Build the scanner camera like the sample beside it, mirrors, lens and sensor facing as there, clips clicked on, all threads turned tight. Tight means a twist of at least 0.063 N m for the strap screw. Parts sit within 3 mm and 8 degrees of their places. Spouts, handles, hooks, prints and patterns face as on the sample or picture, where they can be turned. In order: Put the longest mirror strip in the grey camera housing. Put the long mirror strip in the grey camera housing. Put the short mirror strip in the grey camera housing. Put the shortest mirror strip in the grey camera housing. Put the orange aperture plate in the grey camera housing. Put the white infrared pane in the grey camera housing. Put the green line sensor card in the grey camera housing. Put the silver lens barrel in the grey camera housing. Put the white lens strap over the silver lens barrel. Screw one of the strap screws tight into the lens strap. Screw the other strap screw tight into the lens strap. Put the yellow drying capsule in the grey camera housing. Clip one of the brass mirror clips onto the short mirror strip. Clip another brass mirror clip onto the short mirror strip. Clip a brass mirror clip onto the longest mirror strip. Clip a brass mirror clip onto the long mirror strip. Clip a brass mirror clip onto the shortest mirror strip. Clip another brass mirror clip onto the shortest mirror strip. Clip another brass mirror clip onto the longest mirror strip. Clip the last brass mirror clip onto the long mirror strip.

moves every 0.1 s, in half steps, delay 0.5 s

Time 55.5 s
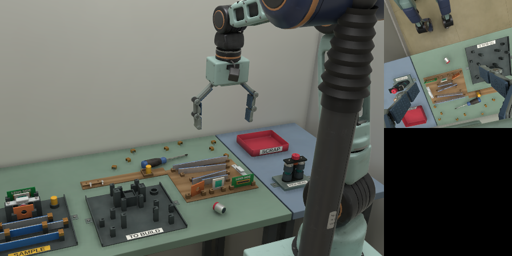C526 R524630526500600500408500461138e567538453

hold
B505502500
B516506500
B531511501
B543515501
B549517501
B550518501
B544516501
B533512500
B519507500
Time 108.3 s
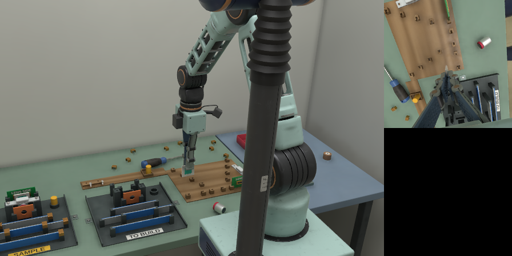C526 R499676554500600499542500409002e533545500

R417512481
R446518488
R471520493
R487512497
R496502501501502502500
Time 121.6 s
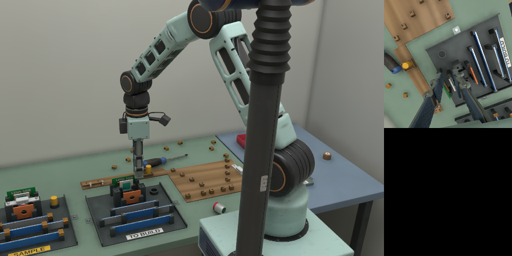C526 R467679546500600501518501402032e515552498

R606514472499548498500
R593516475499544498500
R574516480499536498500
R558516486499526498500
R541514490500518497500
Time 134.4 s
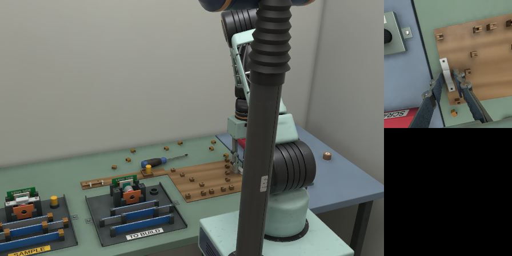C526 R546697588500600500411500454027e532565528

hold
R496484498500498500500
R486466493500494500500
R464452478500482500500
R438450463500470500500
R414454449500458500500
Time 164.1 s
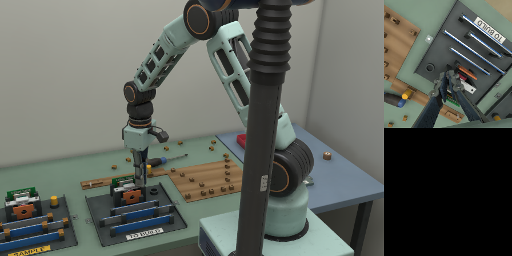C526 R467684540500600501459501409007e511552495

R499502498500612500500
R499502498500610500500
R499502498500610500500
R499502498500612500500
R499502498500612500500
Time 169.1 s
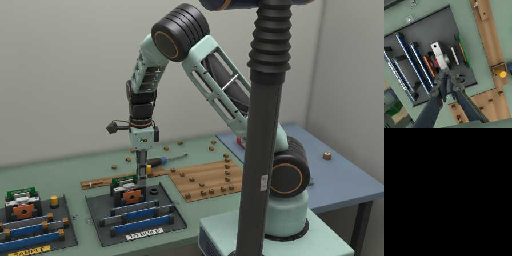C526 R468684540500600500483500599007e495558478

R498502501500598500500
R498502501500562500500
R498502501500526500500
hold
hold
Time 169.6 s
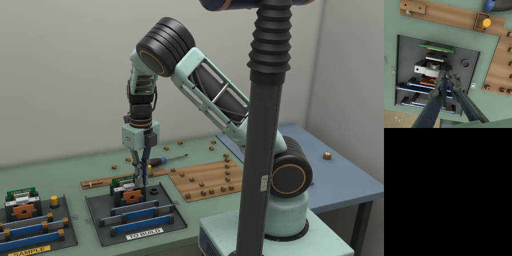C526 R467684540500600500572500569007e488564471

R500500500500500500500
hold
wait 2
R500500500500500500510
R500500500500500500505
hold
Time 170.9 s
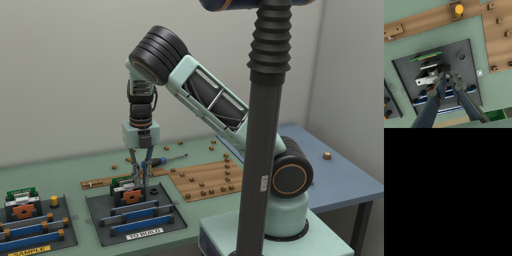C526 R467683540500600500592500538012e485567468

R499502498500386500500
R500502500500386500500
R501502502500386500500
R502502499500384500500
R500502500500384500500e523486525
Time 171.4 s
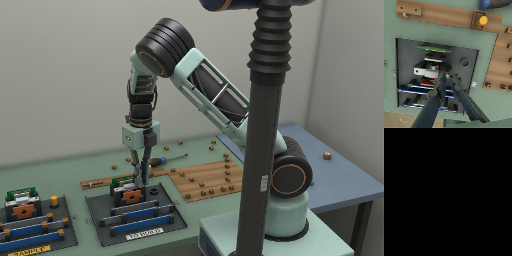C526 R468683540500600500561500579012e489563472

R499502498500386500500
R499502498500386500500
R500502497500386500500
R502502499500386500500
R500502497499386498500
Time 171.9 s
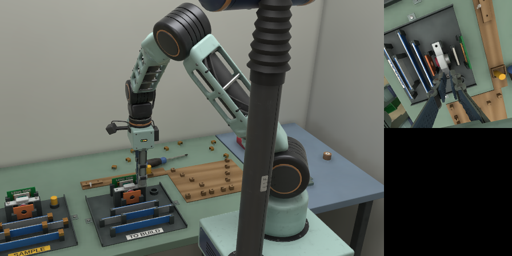C526 R468684540501600500458500591012e497557480

R499502498500386500500
R500502500500386500500
R502502499500386500500
R500502500500386500500e517498520
R500502500500384500500
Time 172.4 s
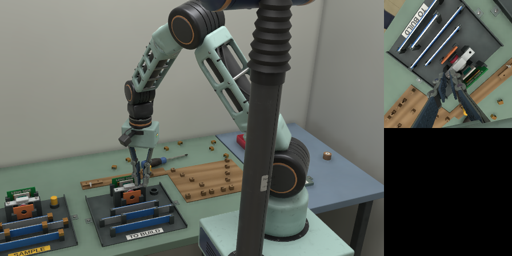C526 R468684540500600500400500506012e504554487

R500502500499386498500
R500502500499386498500
R501502502500388500500
R501502502500386500500
R500502500500386500500
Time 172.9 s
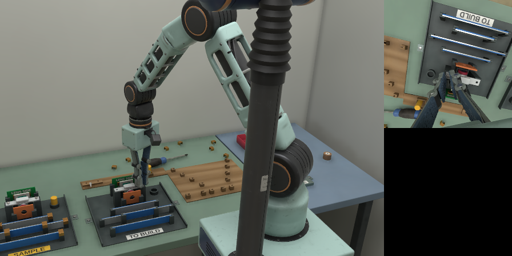C526 R467684540500600500448500415011e510552494

R498502501500386500500
R500502500500386500500
R500502500500384500500e518502522
R502502499500384500500
R499502498500386500500
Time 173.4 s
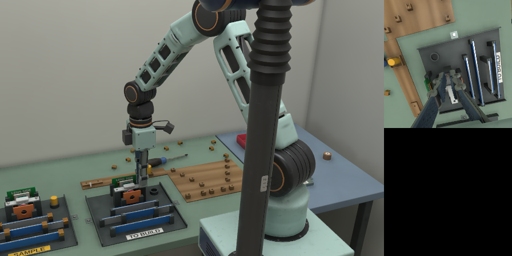C526 R468684540501600500550500414012e516552501

R499502498500390500488
R500502500500424500500
R500502500500470500500
hold
R500502500498504501500
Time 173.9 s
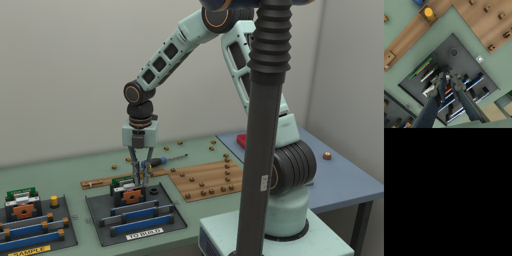C526 R467684540501600500600499504012e522553507

R500502500498538501500
R500502500500582500500
R500502500502606499500
R500502500500612500500
R500502500500612500500e475496469
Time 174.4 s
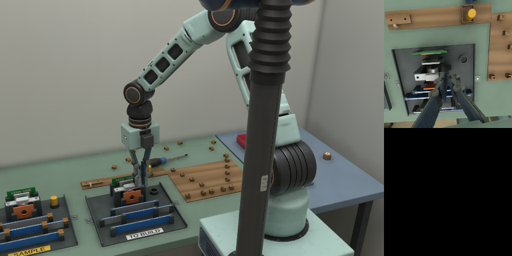C526 R467684540501600500583499556007e525554511

R500502500500614500500
R500502500502612499500
R500502500499610498500
R502502499500612500500
R502502499500614500500
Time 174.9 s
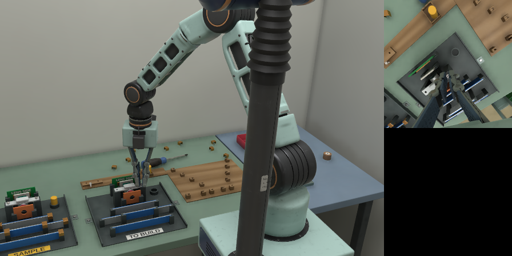C526 R467684540500600500599500489007e521553507

R502502499500612500500
R502502499499610498500
R502502499499612498500
R500502497500614500500e473504470
R500502497500612500500
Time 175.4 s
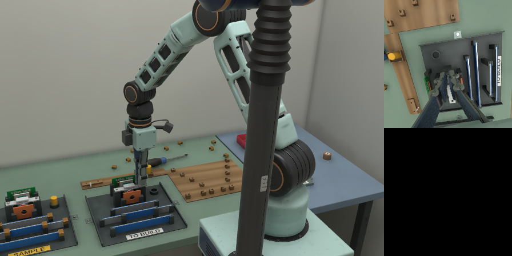C526 R467684540500600500539500408007e515552500

R500502497499610498500
R500502497499610498500
R500502497500610500500
R500502497500614500500
R500502497500612500500
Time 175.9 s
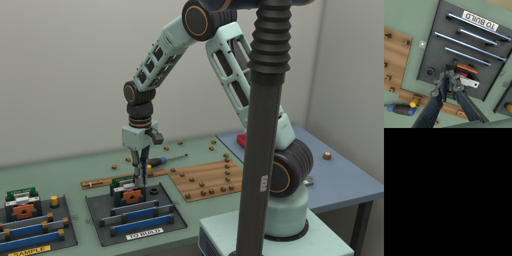C526 R467684540500600500439500421007e510552493

R499502498499612498500e468514467
R499502498499612498500
R499502498502612499500
R499502498502610499500
R500502500500612500500
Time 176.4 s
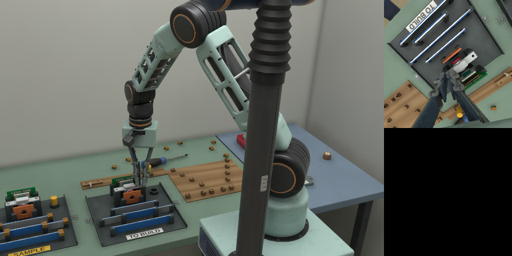C526 R467684540500600500401500514007e504554487

R500502500500612500500
R502502499500612500500
R502502499500608500500
R500502500500574500500e475520476
hold
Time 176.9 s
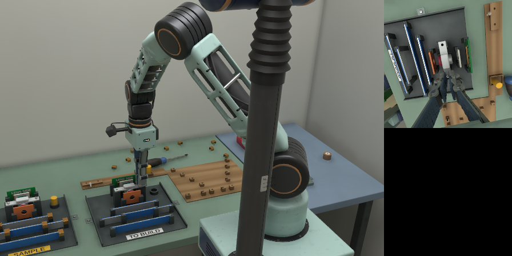C526 R467684540501600500462500593007e496558479

hold
R499502498500532500500
R499502498500564500500
R499502498499574498500
R499502498499570498500
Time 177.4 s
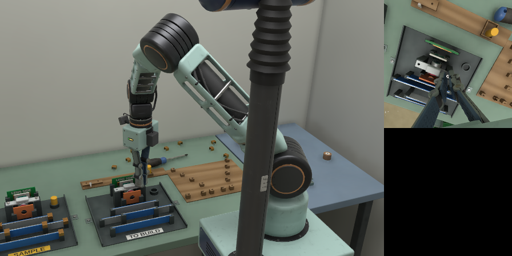C526 R467684540500600500553500585007e490563472

R499502498500546500500
hold
hold
R499502498500500500510
R499502498500500500505
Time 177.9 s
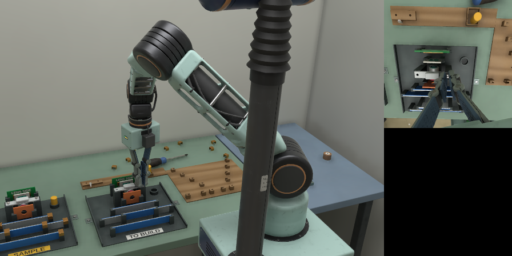C526 R467684540500600500581500558007e486566469

R500502500
hold
R500502500500492500500
R500502500499456498500
R500502500499418498500
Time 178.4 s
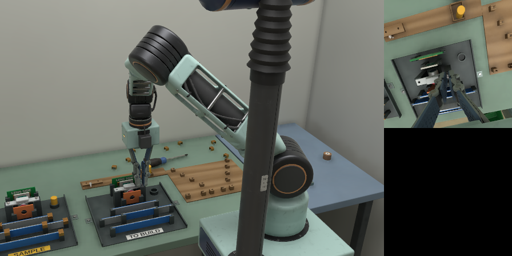C526 R467684540500600500591500541008e485567468

R503502500500400500500
R502502499500398500500
R502502496499396498500
R503502495499394498500e522482523
R502502499500394500500
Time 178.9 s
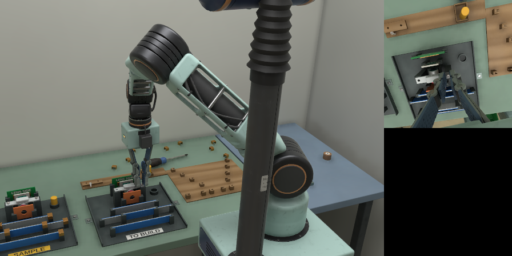C526 R467683540500600500585500552012e486566469

R502502499500398500500
R501502502500398500500
R500502500500398500500
R499502498500396500500
R499502496499398498500
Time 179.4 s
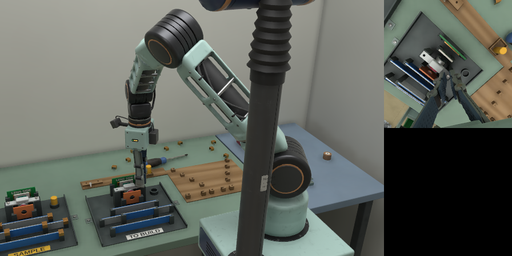C526 R467683540501600500507500600011e493560476

R497502497499398498500
R499504498500406500488
R499504496498438501500
hold
hold
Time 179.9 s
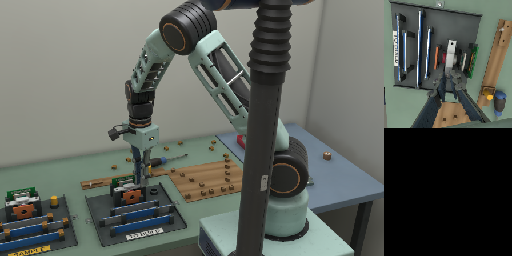C526 R467684540501600500422500563012e500555483

R497502497500494500500
R499502496500454500500e504500505
R500502497500412500500
R499502498499390498500
R499502498499404498500
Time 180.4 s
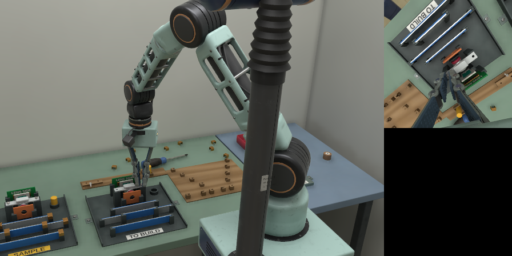C526 R467684540501600500400501502007e504554488

R497502500498482501500
R499502498498568501500
R499502498500610500500
R497502500502620499500
R498502501500620500500e469512469
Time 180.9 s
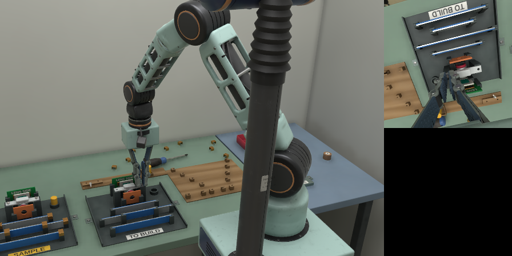C526 R467684540501600501414501449007e507553490

R498502501501620502500
R500502503502624499500
R500502503500624497500
R503502503500624497500
R501502502502612499500
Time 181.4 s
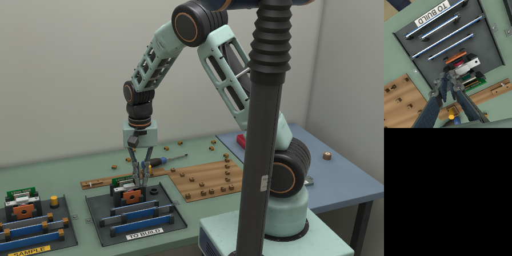C526 R467684539501600500400501495007e504554488

R503502500500572500500
R503502500500528500500
hold
hold
R503502500502538499500
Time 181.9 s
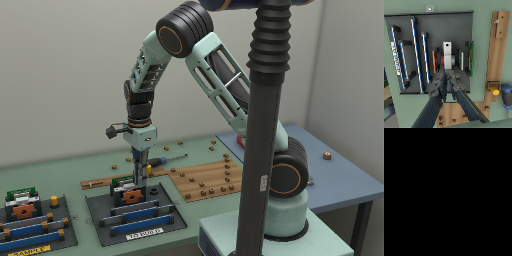C526 R467684540501600499450501587007e497557480

R503502500500576500500
R502502499500590500500e473520473
R502502499500590500500
R502502499502590499500
R500502500499592498500
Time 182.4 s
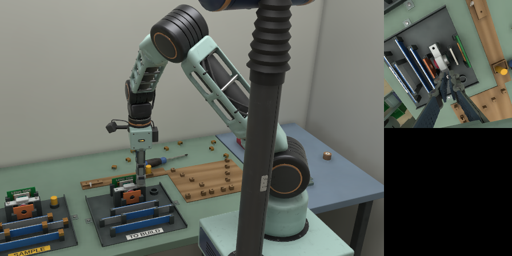C526 R467684540500600499480501598006e495558478

R499502498499590498500
R500502500500586500500
R500502500502552499500
R498502501500520500500
hold
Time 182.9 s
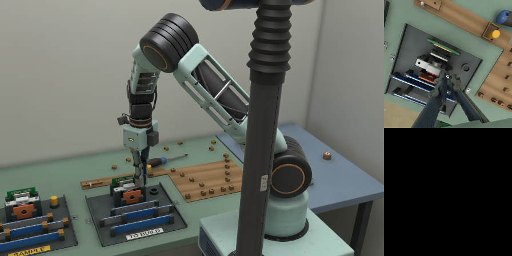C526 R467684540500600500553500585007e489563472

hold
hold
hold
hold
hold
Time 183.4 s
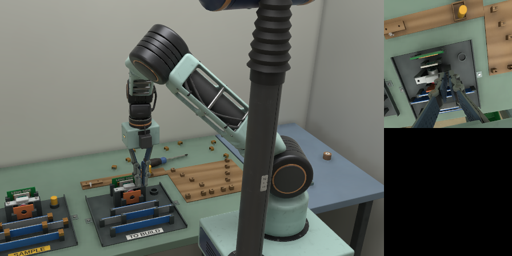C526 R467684540500600500590500543006e485567468

hold
R498502501502502499510
R498502501502502499505
R498502501500500500500
hold
R498502501500478500500
R498500501501434502500
R501500502500398500500e525476524
R501500502500386500500
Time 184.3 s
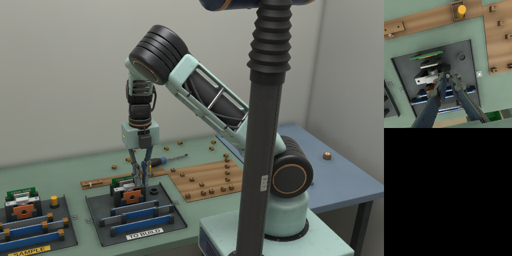C526 R467683540501600500591499542011e485567468

R499500498500384500500
R500500500500386500500
R500500500501386502500
R500500500501386502500
R500500500500384500500e524486526
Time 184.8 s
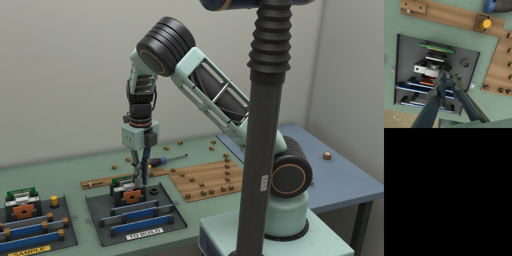C526 R468683540501600500555500584012e488564471

R498500501500384500500
R498500501500384500500
R500502500500386500500
R500502500500386500500
R499502496499384498500
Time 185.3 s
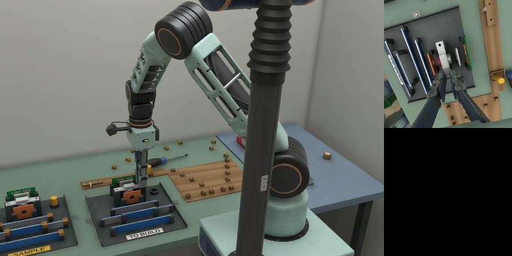C526 R468684540500600500451500587012e497557479

R499502496499386498500
R500502497499386498500
R503502500500386500500e519496520
R500502500500384500500
R499502498500406500488
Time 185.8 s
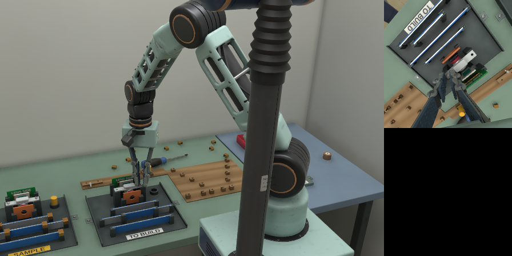C526 R467684540500600501400500497012e504554487

R500502500500452500500
hold
hold
hold
hold
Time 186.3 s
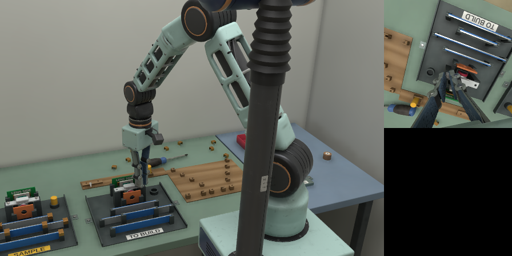C526 R467684540500600501455501411011e510552493

R499502498500522500500
R499502498500568500500
R499502498498602501500
R499502498498614501500
R499502498499618498500
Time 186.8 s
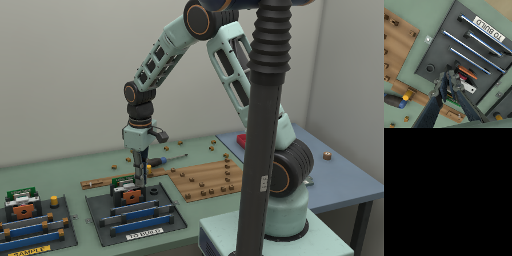C526 R467684540500600501466501406007e511552495

R499502498499618498500
R498502501500616500500e470510470
R498502501500618500500
R500502503500618500500
R500502503502622499500
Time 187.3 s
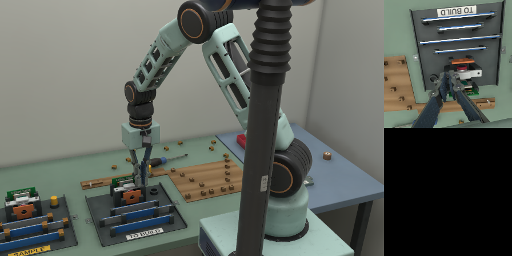C526 R467684540500600500411500455007e508553491

R501502502500622497500
R501502502500618497500
R503502500500616500500e468520467
R503502500500618500500
R502502499500618500500
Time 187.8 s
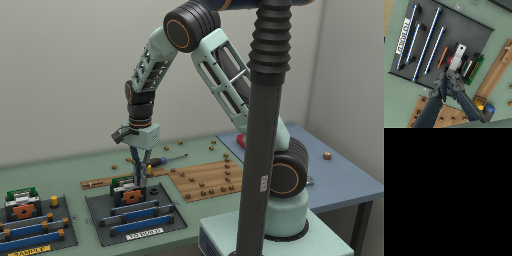C526 R467684540500600500418500558007e501555484

R502502499502618499500
R502502499499618498500
R499502498499616498500
R499502498500596500500
R500500500502550499500
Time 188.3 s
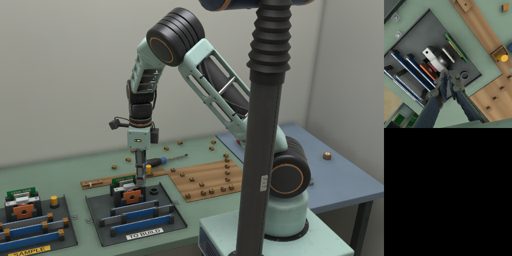C526 R467684540500600499515501599007e493560476

hold
hold
hold
hold
R500502500
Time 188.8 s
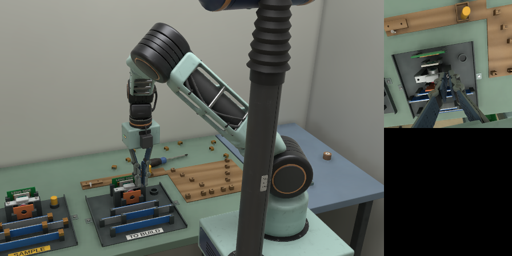C526 R467684540500600500590500544007e486566469

R498502501
hold
hold
R498502501500500500510
R498502501500500500505
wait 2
R501502502500482500500e501500502
R501500502500442500500
R501502502500410500500
